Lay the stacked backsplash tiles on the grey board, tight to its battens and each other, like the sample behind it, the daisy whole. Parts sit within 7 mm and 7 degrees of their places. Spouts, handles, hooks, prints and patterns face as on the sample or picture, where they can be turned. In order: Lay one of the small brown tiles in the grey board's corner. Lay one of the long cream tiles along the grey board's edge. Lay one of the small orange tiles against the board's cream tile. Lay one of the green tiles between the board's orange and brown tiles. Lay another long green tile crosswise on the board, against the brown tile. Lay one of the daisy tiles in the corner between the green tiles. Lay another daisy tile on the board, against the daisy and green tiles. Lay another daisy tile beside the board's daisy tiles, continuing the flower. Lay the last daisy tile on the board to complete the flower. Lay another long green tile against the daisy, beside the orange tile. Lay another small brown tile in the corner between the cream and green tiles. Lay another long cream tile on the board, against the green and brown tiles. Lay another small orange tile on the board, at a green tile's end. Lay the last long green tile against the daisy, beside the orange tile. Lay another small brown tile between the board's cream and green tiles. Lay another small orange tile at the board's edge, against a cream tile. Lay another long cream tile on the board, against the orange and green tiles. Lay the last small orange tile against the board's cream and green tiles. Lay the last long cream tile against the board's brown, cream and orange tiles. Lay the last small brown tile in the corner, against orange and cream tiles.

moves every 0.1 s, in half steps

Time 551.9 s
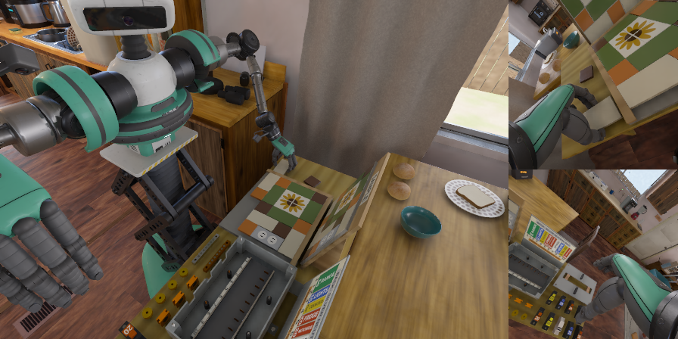C541 R441565292500600499585499448096t515488623i521606624m504606625r487607622l472604602e355567323 L529684469500600500413500550049t515486625i524422626m506422625r490459566l478461559e486581544

L498468501i499506499l501500497
L500454500t501486498i500508499m500508498r500500497
L496452495r500500497l501500497
L480468474
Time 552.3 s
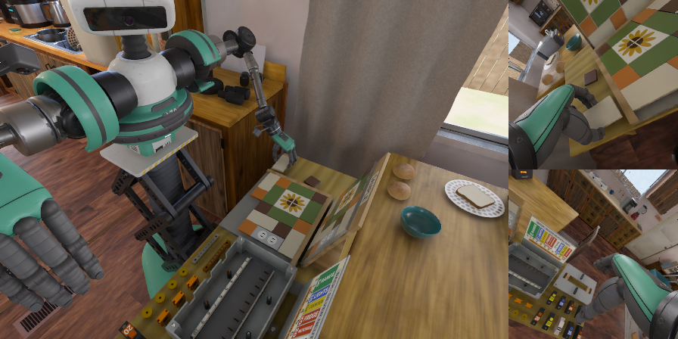C541 R441565292500600499585499448096t515488623i521606624m504606625r487607622l472604602e355567323 L529676469500600500413500550047t515484624i524423625m507422625r491460562l479461556e482578546

L462486446r499500497l500500498
L446498423500502500500l500500498
L437498412r500500497l500500498
L432498407500502500500
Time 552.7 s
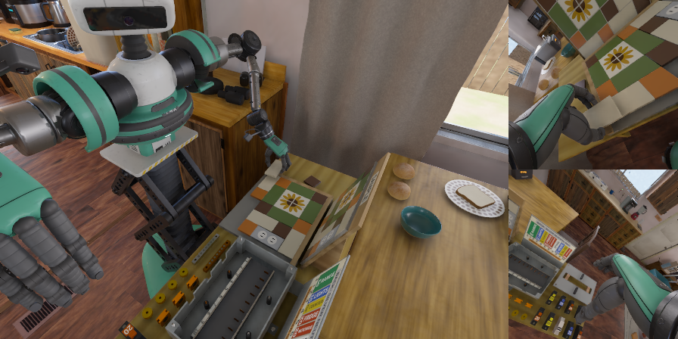C541 R441565292500600499585499447096t515488623i521606624m504606625r487607622l472604602e355567323 L519675455500600500414500550047t515484625i524423625m507423625r490460559l479461553e490582541

L431498408500502500500r500499498l500499498e575534427
L431498408500504500500e576534413
L433498409e571538401
L431500408r500499499l500499499e561548392
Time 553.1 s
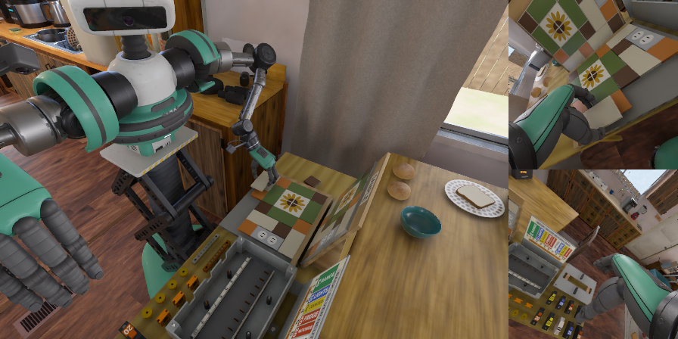C541 R441565292500600499585499448096t515488623i521606624m504606625r487607622l472604602e355567323 L504675436500600501415500552047t515484625i524423625m507423625r490459557l479460552e505590524

L433500409500502500500e551548385
L434502411e537548382
L436502416498504501500m499507499r499499499l500499500e522544389
L449504437e507536414
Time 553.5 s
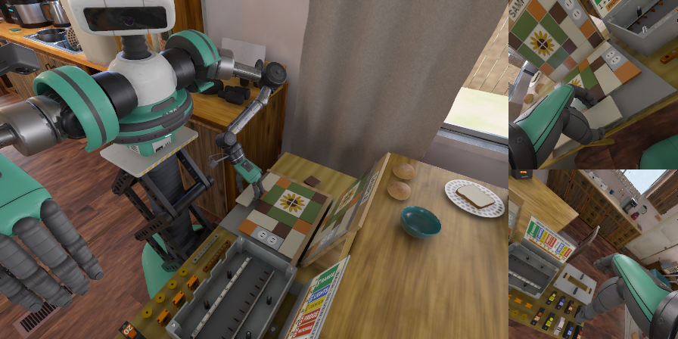C541 R441565292500600499585499447096t515488623i521606624m504606625r487607622l472604602e355567323 L491675418500600500415500553047t515484625i524423625m507423625r490458556l478459551e514600500

L468506459e501526445
L488502481e499512472
L496500495e500504489
hold
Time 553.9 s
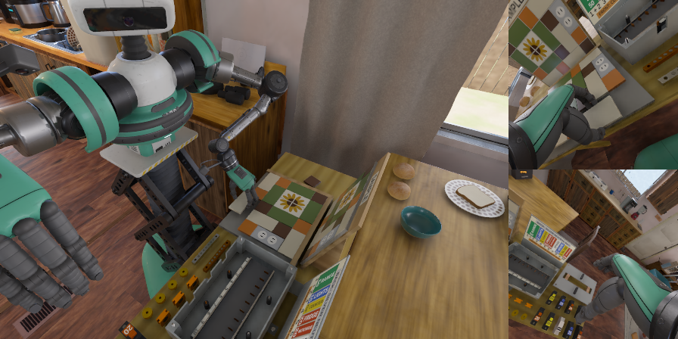C541 R441565292500600499585499448096t515488623i521606624m504606625r487607622l472604602e355567323 L487676412500600500416500554047t515484625i524423625m506423625r490458556l478458551e514603493

hold
hold
L502504499
L504510498503500501500
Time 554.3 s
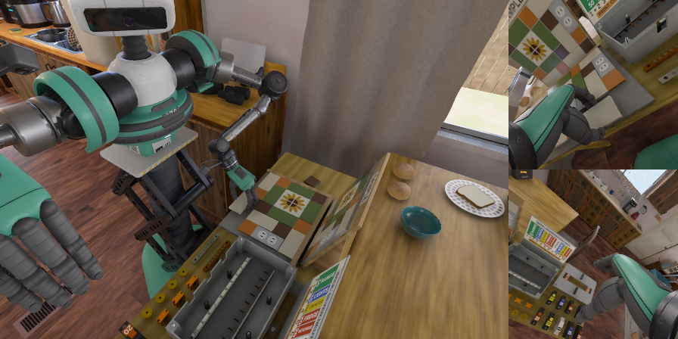C541 R441565292500600499585499447096t515488623i521606624m504606625r487607622l472604602e355567323 L487677412499600500416499554047t516484625i524423625m506423625r490458556l478458551e514603493

L502514499
L500516500t501490499i499505500m500506499r500499500
L502514504t500497500i500502500m500502500r500499500
L502508506t500501500i500499500m500499500r500501500
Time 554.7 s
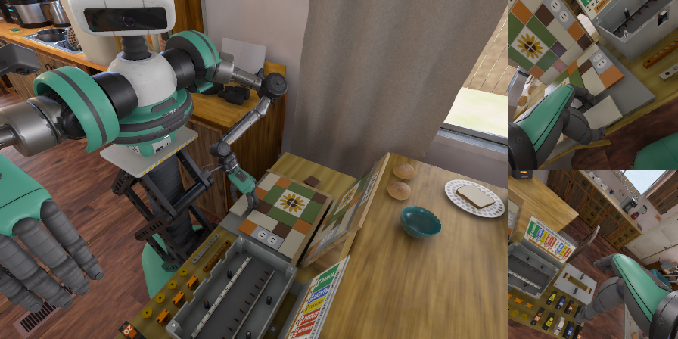C541 R441565292500600499585499448096t515488623i521606624m504606625r487607622l472604602e355567323 L487680412499600501416498554048t516485625i524422626m506422626r490457556l478458551e514605492

L502502506t500501500i500499500r500501500
Lt500501500i500498500m500498500
Lt500502500i500497500m500497500
L500500500499500498500
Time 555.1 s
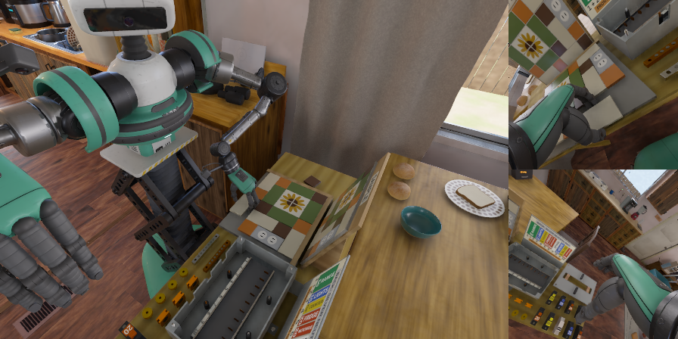C541 R441565292500600499585499448096t515488623i521606624m504606625r487607622l472604602e355567323 L488680413499600501416499554053t516487625i524420626m506420626r490458556l478458551e513604493

L497494503493500488500i500497500
L493490505486500478500i500499500r500501502l500501502
L497490503484500478500r500500503l501502503
L504492498489500483500r500501503l501503504e498506494
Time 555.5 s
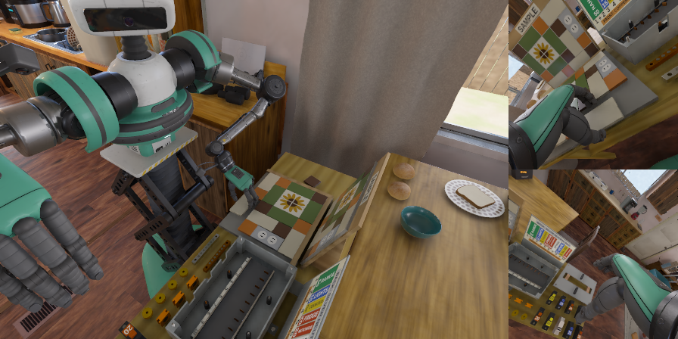C541 R441565292500600499585499448096t515488623i521606624m504606625r487607622l472604602e355567323 L488679413512599492416514553055t516488625i524418626m506419626r490459558l478460553e512607493

L516496491493500490500t499499500r500501506l501501504e501496493
L524498485l500500503
L524500485r500500504l500500503
L516500491r500500502
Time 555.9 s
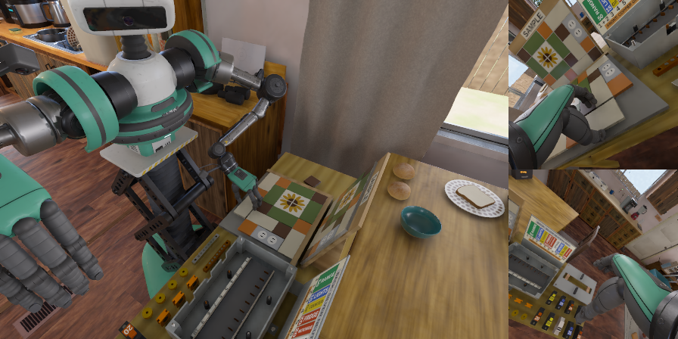C541 R441565292500600499585499448096t515488623i521606624m504606625r487607622l472604602e355567323 L492679411515598491417518553055t515488625i524418626m506419626r490460564l478461557e513606492

hold
L502500499r500500501l501500501
hold
hold
L493498505
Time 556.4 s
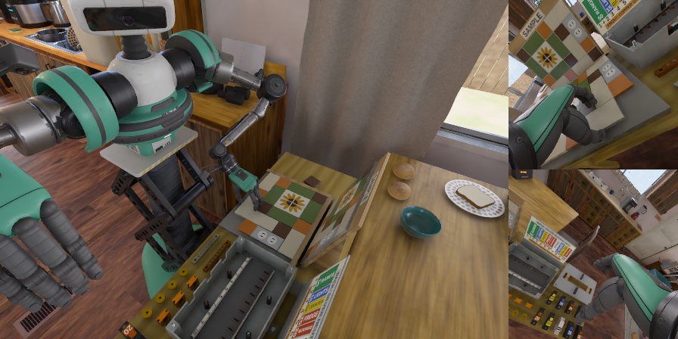C541 R441565292500600499585499448096t515488623i521606624m504606625r487607622l472604602e355567323 L492678410515598491417518553055t515488625i524418626m506419626r490460565l479461559e513606492

L488496507
L490490507
L498482505r500500501l500500501
L520480511501502502500
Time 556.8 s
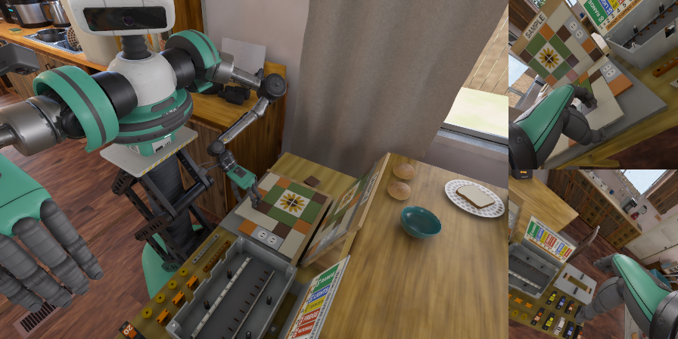C541 R441565292500600499585499448096t515488623i521606624m504606625r487607622l472604602e355567323 L491676412515598491417518553054t515488625i524418626m506419626r490460566l479461559e513606493

L542482521502504504500t500502500i500499500m500499500e507460547
L564488534502506506500e503446568
L581494544504510505500e493442586
L593498550504510505500e482444592
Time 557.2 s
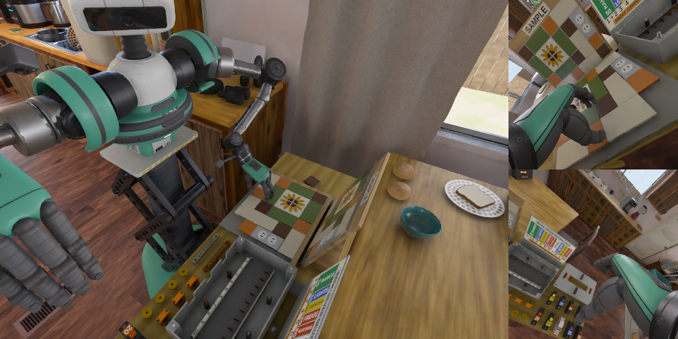C541 R441565292500600499585499448096t515488623i521606624m504606625r487607622l472604602e355567323 L505674419511599492420514558057t515489625i524418626m506418626r490460566l479461559e513596506

L598498552504510505500e476448586
L601498553505512507500e470454578
L601498553505512507500e470460567
L601498553505510507500e473468550
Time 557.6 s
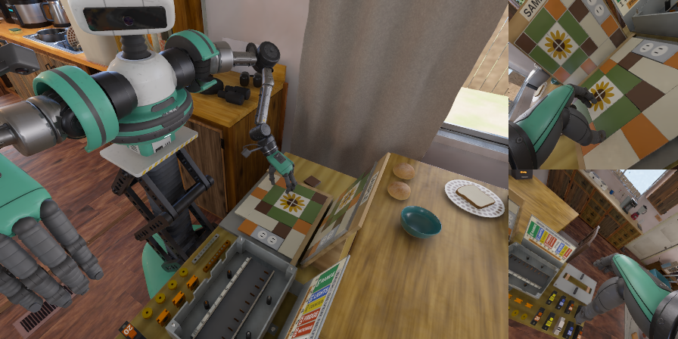C541 R441565292500600499585499447096t515488623i521606624m504606625r487607622l472604602e355567323 L526674430507600495424508564057t515489625i524417626m506418626r490460566l479461559e507586522

L601500553505510507500e479472537
L601502553505512507500
L601504553504512505500
L595510551506512504500e499494503
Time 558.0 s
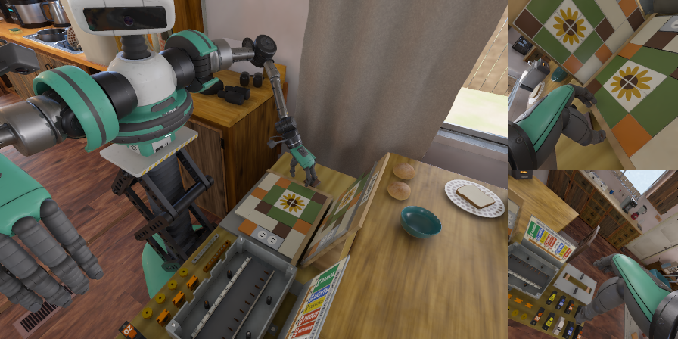C541 R441565292500600499585499448096t515488623i521606624m504606625r487607622l472604602e355567323 L546675442502600498429503571057t515489625i524417626m506418626r490460566l479461559e504582527

L589514547506510504500e504502494
L564518534503508503500
L539518520
L515514509
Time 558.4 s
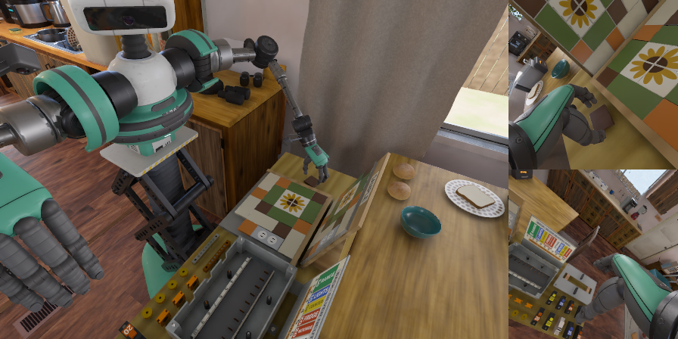C541 R441565292500600499585499448096t515488623i521606624m504606625r487607622l472604602e355567323 L558678448500600500433501574057t515489625i524417626m506418626r490460566l479461559e505582526

hold
hold
hold
hold
hold
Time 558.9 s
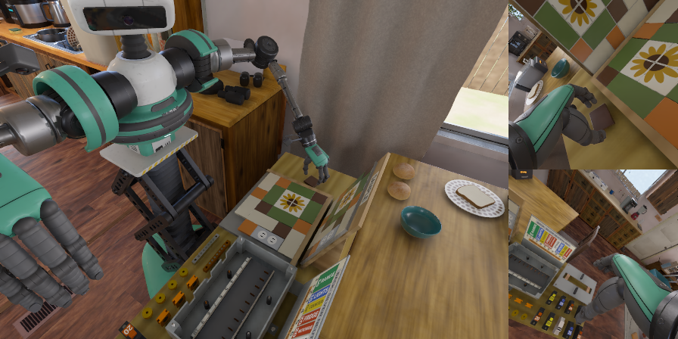C541 R441565292500600499585499448096t515488623i521606624m504606625r487607622l472604602e355567323 L558679448501600500432501574057t515489625i524417626m506418626r490460566l479461559e505582525

L497508499
L497518499501502502500
L497524499
L497522499t500498500i500502500m500503500
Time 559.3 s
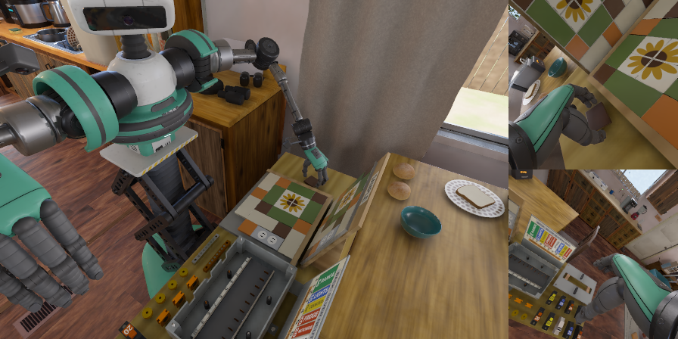C541 R441565292500600499585499447096t515488623i521606624m504606625r487607622l472604602e355567323 L558682448500600500433500574057t515489625i524417626m506418626r490460566l479461559e506583524

L500514500t500495500i500505500m500505500
L500508500m500505500
Lt500496500i500505500m500505500
Lt500501500i500506500m500505500
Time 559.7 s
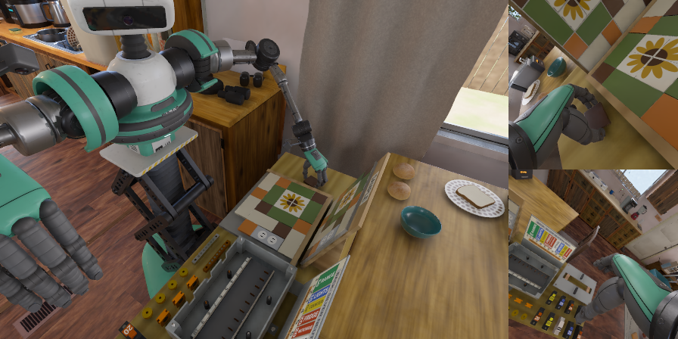C541 R441565292500600499585499447096t515488623i521606624m504606625r487607622l472604602e355567323 L558683447500600500433500574050t515486625i524422626m506422626r490460566l479461559e507584523

Li500502500m500501500
Lt501495499i499502499m500502499
L499502503t501488499i499503499m500503499r500500497l500500498
L499490503t501485498i499505499m500505499l501500497
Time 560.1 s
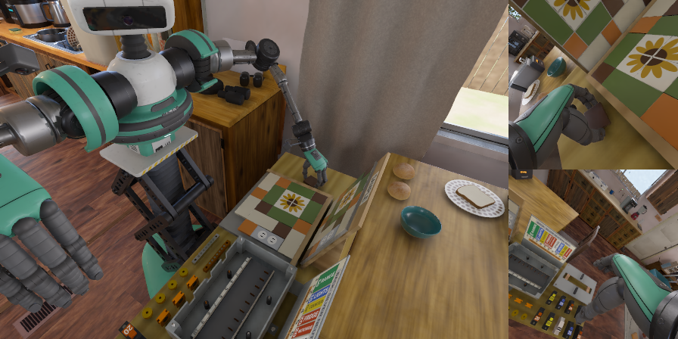C541 R441565292500600499585499448096t515488623i521606624m504606625r487607622l472604602e355567323 L558683448500600500433500574048t515485624i524422625m506422625r490460565l478461558e507584523

L501474502i499506499r500500497
L500460500t501487498i499508499m500508498r500500497l501499497
L494456496r500500497
L471468482500498500500l500500498
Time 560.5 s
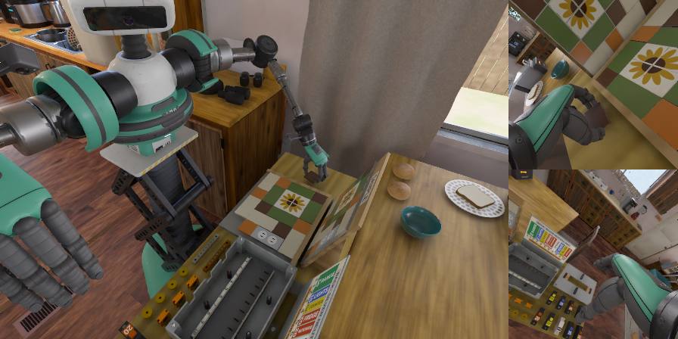C541 R441565292500600499585499448096t515488623i521606624m504606625r487607622l472604602e355567323 L557676447500600500433500574047t515485624i524423625m506423625r490460561l479460555e505582526

L446482464500494500500r500500497l500500498
L423494450500492500500
L410496440500490500500t500486498r500499497l500499498
L402498437500490500500e515514479
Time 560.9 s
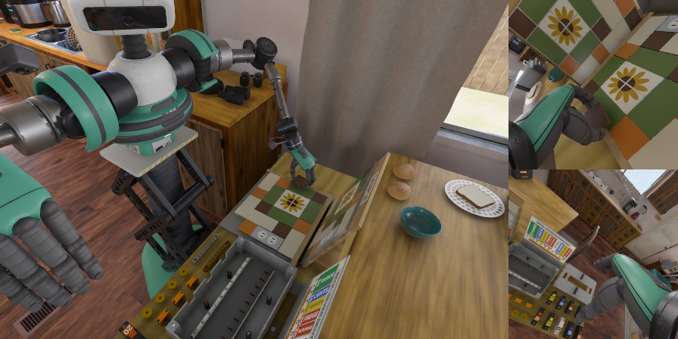C541 R441565292500600499585499448096t515488623i521606624m504606625r487607622l472604602e355567323 L540675437500600500429500570047t515485624i524423625m506423625r490459558l478460553e504583526

L400500438500490500500e521514467
L402500437500490500500r500499498l500499498e525520457
L402498437500492500500e528522447
L400500438500492500500
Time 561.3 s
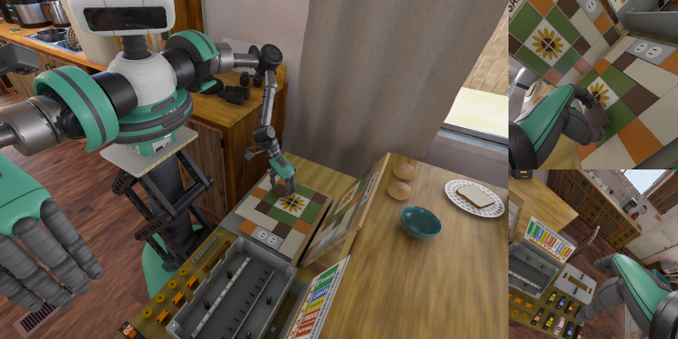C541 R441565292500600499585499447096t515488623i521606624m504606625r487607622l472604602e355567323 L520675424500600501424500565047t515485624i524423625m506423625r490458556l478458551e510587518

L400500438500492500500i500507499r499498499
L402500437500490500500
L402500437500490500500e520542405
L402500437500492500500e513544397
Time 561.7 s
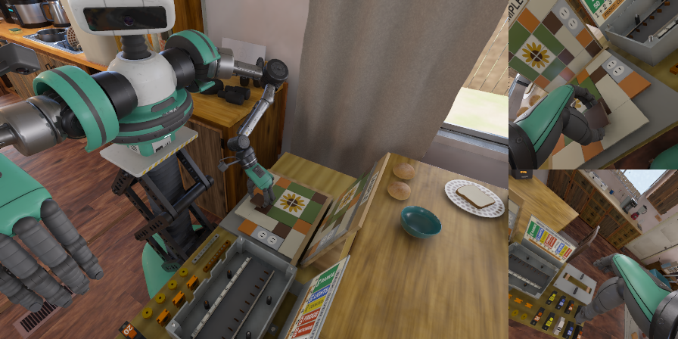C541 R441565292500600499585499448096t515488623i521606624m504606625r487607622l472604602e355567323 L502675412500600500420500560047t514485624i524423625m506423625r490457556l478458551e515596501

L403502439500492500500e502548393
L403502441500490500500e491552391
L409504443500492500500e482548395
L429506456500494500500e479538420
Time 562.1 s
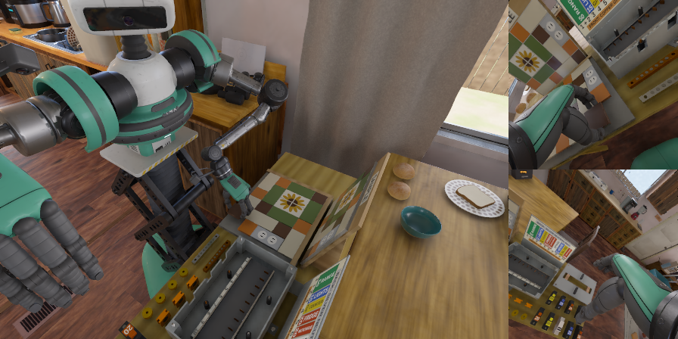C541 R441565292500600499585499447096t515488623i521606624m504606625r487607622l472604602e355567323 L480675399500600500416500555047t514485624i524423625m507423625r490457556l478458551e513606479

L454508474500496500500e483526451
L480504489
L494502496
hold
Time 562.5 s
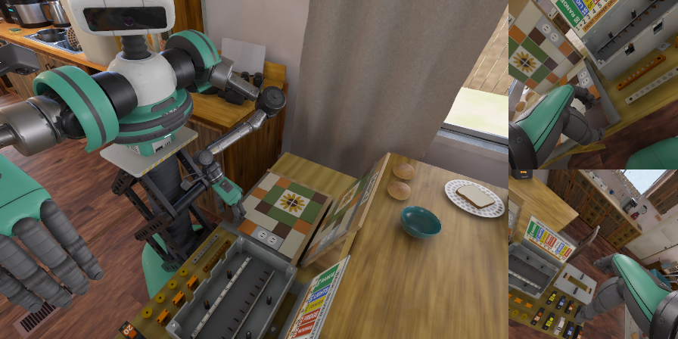C541 R441565292500600499585499448096t515488623i521606624m504606625r487607622l472604602e355567323 L476676396500600501416500554047t514485624i524423625m507423625r490457556l478458551e511609472

hold
hold
L501504497
L502510495
L503514497
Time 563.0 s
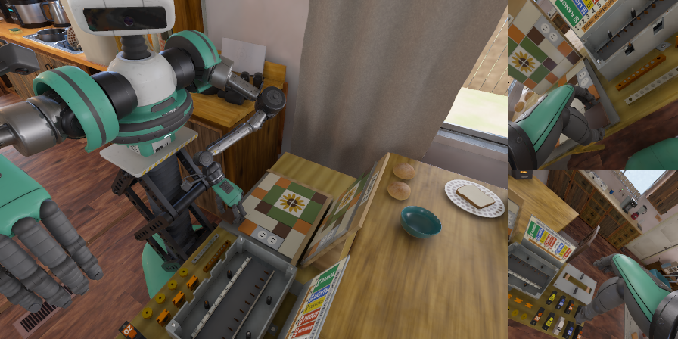C541 R441565292500600499585499448096t515488623i521606624m504606625r487607622l472604602e355567323 L477678395500600501416500554047t514485624i524423625m507423625r490457556l478458551e511610471

L502516499t501490499i499505500m499505499
L502514504t500497500i500502500m500502500
L502508506t500501500i500499500m500499500
L502504506t500501500i500499500
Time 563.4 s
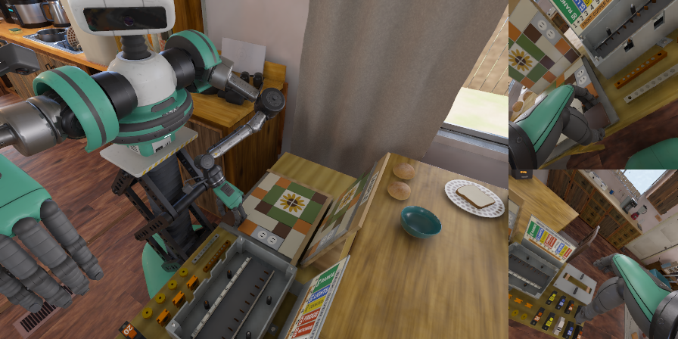C541 R441565292500600499585499448096t515488623i521606624m504606625r487607622l472604602e355567323 L477680396500600501416500554049t514486624i524423625m506423625r490457556l478458551e510611472

Lt500501500i500498500m500498500
Lt500502500i500498500m500498500
L498498501i500498500
L497494503493500490500t500501500
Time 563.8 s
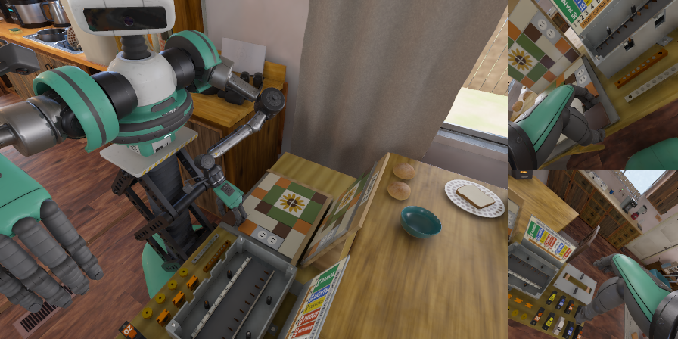C541 R441565292500600499585499448096t515488623i521606624m504606625r487607622l472604602e355567323 L477680396501600500416501554053t514488624i524420625m506420625r490457556l478458551e510611472

L494490507487500479500i500499500m500499500r500501502l500501501
L498490505484500478500t500499500m500499500r500502506l501502505
L504492498489500483500r500502504l500501504e498500490
L518496490493500490500t501499500r500502507l501501506e503492492
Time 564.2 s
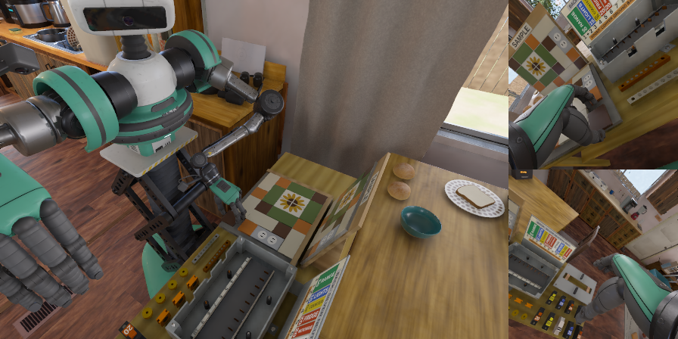C541 R441565292500600499585499448096t515488623i521606624m504606625r487607622l472604602e355567323 L478678396514599491417517553054t514488624i524419625m506419625r490459560l478460555e510612471

L527498486
L523500488r500501505l501501504
L514500492
L507500497
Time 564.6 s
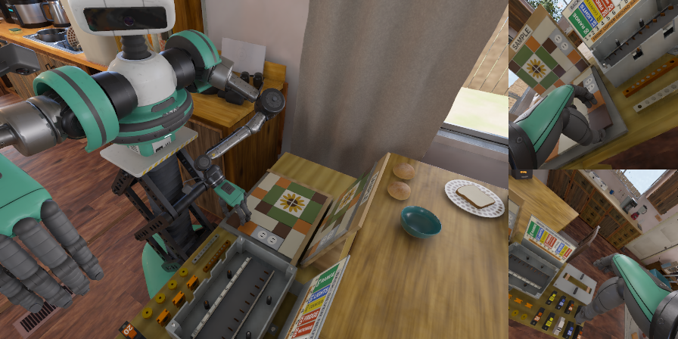C541 R441565292500600499585499448096t515488623i521606624m504606625r487607622l472604602e355567323 L482679394515598491417518553054t515488624i524419625m506419625r490460566l479461559e510611471

hold
hold
hold
L494498502t499499500
L488496507
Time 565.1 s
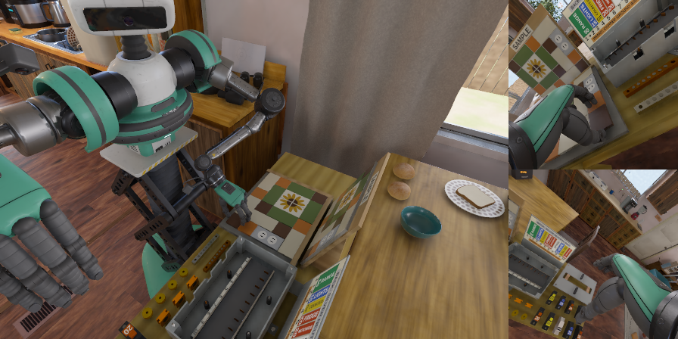C541 R441565292500600499585499448096t515488623i521606624m504606625r487607622l472604602e355567323 L482678394515598491417518553054t515488624i524419625m506419625r490460566l479461559e510611471

L488490507
L493480503
L498464501501500502500e508484499
L498446501502500504500t500503500i500497500m500497500e513476499
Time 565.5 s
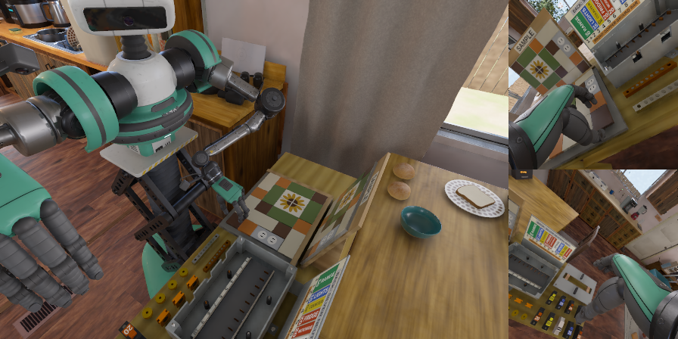C541 R441565292500600499585499448096t515488623i521606624m504606625r487607622l472604602e355567323 L480676395515598491417518553053t515487624i524419625m506419625r490460566l479461559e511610471

L495428504506500508500t500508500i500491500m500491500e514470503
L490414507510500513500t500514500i500486500m500486500e515468505
L486410508511500515500m500489500e515466505
L486416508511500515500e512470502
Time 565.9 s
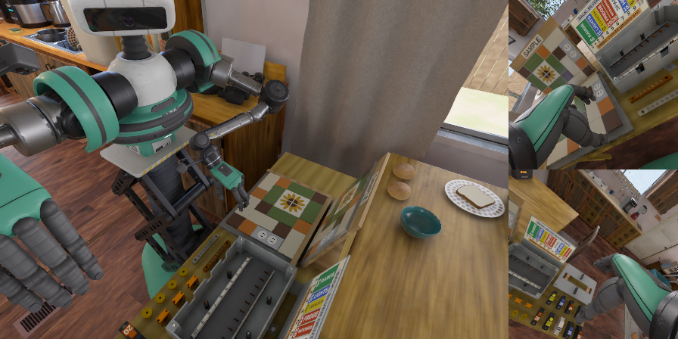C541 R441565292500600499585499448096t515488623i521606624m504606625r487607622l472604602e355567323 L478658396507600496416508554077t514499625i524407626m507407625r490460566l479461559e514603472

L490438507508500514500e507478501
L493462505507500510500
L497482503
hold
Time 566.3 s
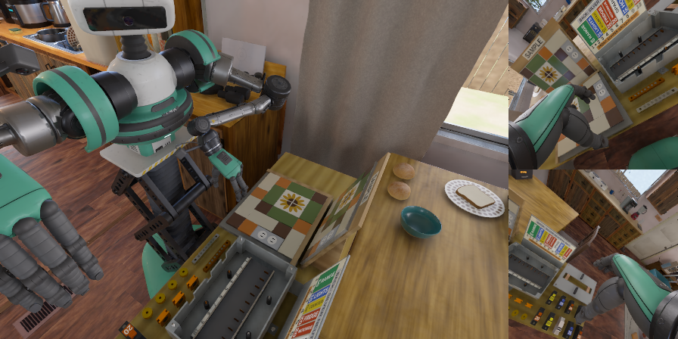C541 R441565292500600499585499448096t515488623i521606624m504606625r487607622l472604602e355567323 L476649398500600500416500554082t514502624i524405625m507405625r490460566l479461559e515600473

hold
hold
hold
hold
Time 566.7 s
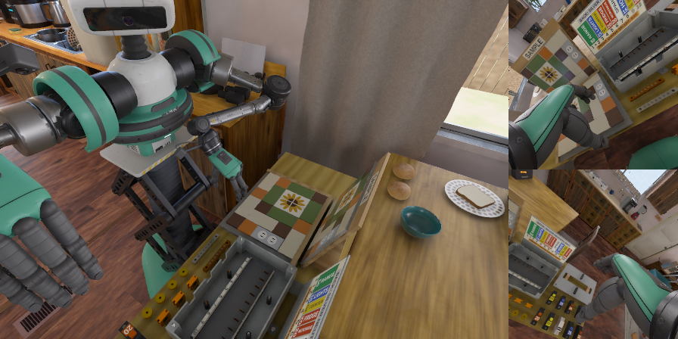C541 R441565292500600499585499448096t515488623i521606624m504606625r487607622l472604602e355567323 L476648398500600500416500554082t514502624i524405625m507405625r490460566l479461559e515600472

hold
hold
hold
hold
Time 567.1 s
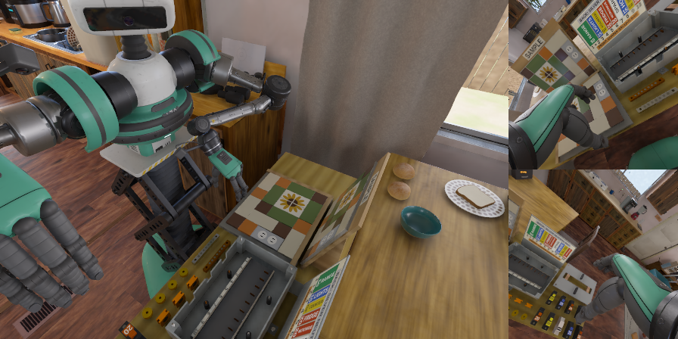C541 R441565292500600499585499448096t515488623i521606624m504606625r487607622l472604602e355567323 L476649398500600500416500554082t514502624i524405625m507405625r490460566l479461559e515600472

done
